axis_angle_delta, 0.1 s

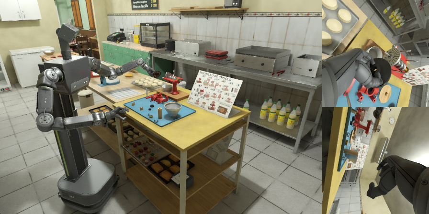R 553 -77 125, 97 17 -19, -7 89 45, 26, tips 13 13 91, 13 66 91, 6 37 62, -8 34 56, -18 33 50. L 475 642 203, 89 -42 -20, -13 -64 76, 13, tips 14 -22 91, 14 -58 92, 5 -38 53, -9 -36 47, -18 -35 43. Base. Camera 1233 -1175 765, -34 84 -42, 93 36 -3

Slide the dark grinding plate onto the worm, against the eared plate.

right position: 0.0 0.0 0.0; gripper: 2.6; thumb: 0.0 0.0 0.0; index: 0.0 0.0 0.0; middle: 0.0 0.0 -0.1; ring: 0.0 0.0 0.0; little: 0.0 0.0 -0.1
left position: -0.8 3.5 -1.7; rotation: -0.76 -0.36 0.54 12.5; gripper: 0.0; thumb: 0.2 -1.9 -1.1; index: 0.4 1.9 -1.1; middle: 0.0 0.0 0.0; ring: 0.0 0.1 0.1; little: 0.0 0.0 0.0
base: 0.0 0.0 0.0
